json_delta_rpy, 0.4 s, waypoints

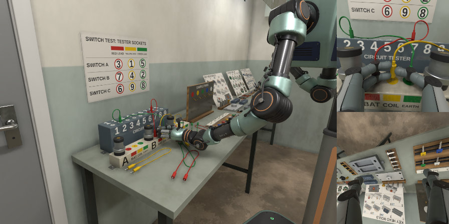R 427 -294 223, 42 -15 -89, -5 98 -19, 126, tips 0 -75 146, 12 74 147, -12 74 147. L 471 517 73, 93 35 0, 35 -93 0, 5, tips 0 12 130, 12 -10 131, -12 -10 131. Base. Camera -305 993 420, 79 -54 -28, -56 -83 1

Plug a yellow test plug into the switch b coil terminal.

{"right": {"position": {"x": 0.5, "y": 0.3, "z": 0.0}, "rotation": {"roll": 0.0, "pitch": 0.1, "yaw": 0.0}}, "left": {"position": {"x": 0.5, "y": 0.7, "z": -14.3}, "rotation": {"roll": -0.3, "pitch": 0.3, "yaw": -0.1}, "grip": 0.00, "thumb": {"thumb_x": 0.0, "thumb_y": -15.0, "thumb_z": -10.7}, "index": {"index_x": 0.0, "index_y": 13.2, "index_z": -8.1}, "middle": {"middle_x": 0.0, "middle_y": 11.8, "middle_z": -7.1}}}
